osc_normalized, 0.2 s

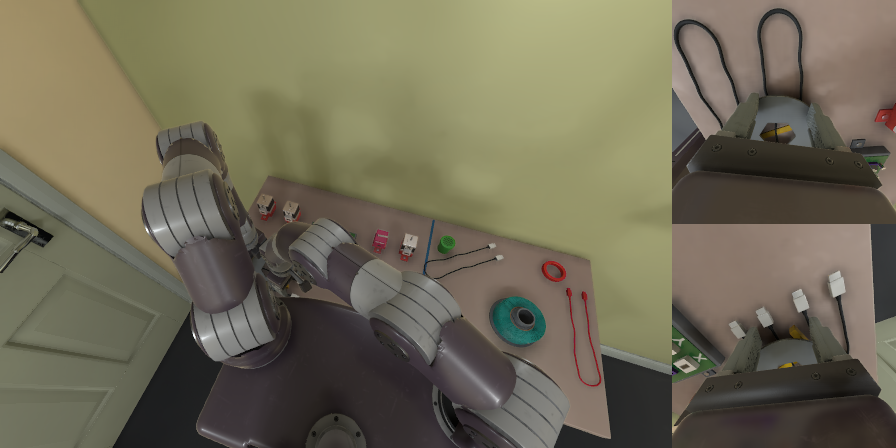R 251 245 24, 0 -2 -100, -97 26 0, 68. L 288 374 32, 1 1 -100, 96 -28 0, 68. Base. Camera 5 22 891, 48 15 -86, 30 -95 0

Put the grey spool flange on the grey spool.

[0.000, 0.000, 0.000, 0.000, 0.000, 0.000, -0.45, -0.002, 0.001, -0.003, -0.012, 0.006, 0.002, -0.45, 0.000, 0.000, 0.000]
